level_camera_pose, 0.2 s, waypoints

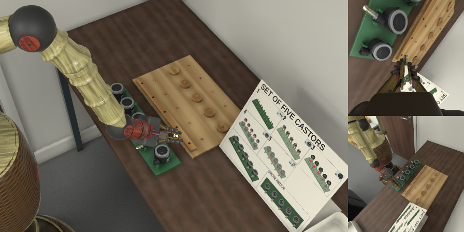R -2 1382 1060, 59 70 40, 20 -61 77, 9. Base. Camera 1491, 0 77 64, 100 1 0
R499845515559570540520439577009 B500500500

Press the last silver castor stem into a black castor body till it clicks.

R493845510559570539551429549000
